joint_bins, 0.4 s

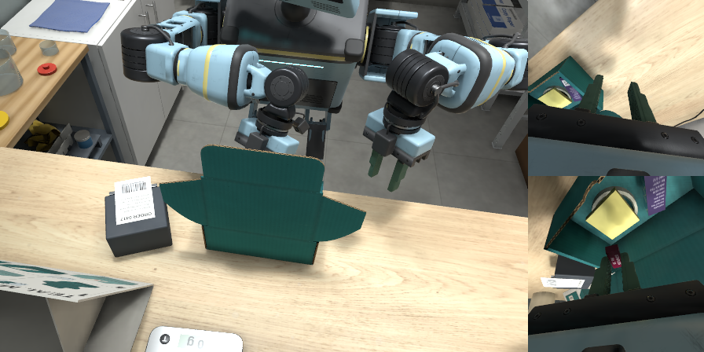R joints 142 10 -91 89 -99 102 -74, 566 -35 131, 43 -24 -87, 50 87 0, 16. L joints 152 40 -96 93 107 -97 7, 544 218 179, 14 0 -99, 71 70 10, 39. Torso joints 323. Base. Camera 1080 55 765, -65 -8 -76, -15 99 3

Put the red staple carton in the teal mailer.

118 128 121 132 119 121 135 27 128 128 128 128 128 128 128 90 128 128 128 128
